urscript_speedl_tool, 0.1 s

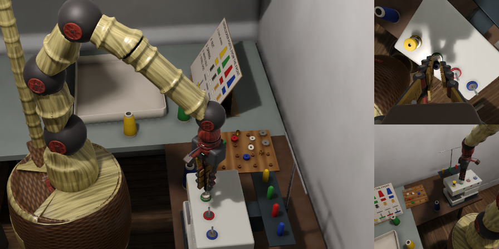R 61 1236 1054, -1 100 1, 74 1 -67, 13. Base. Camera 1521, 0 69 73, 100 0 0

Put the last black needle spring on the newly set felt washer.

speedl(in_tool([0.004, 0.005, 0.048, 0.00, 0.00, 0.00]), a=5)
rq_move(233)
set_base([0.000, 0.000, 0.00])
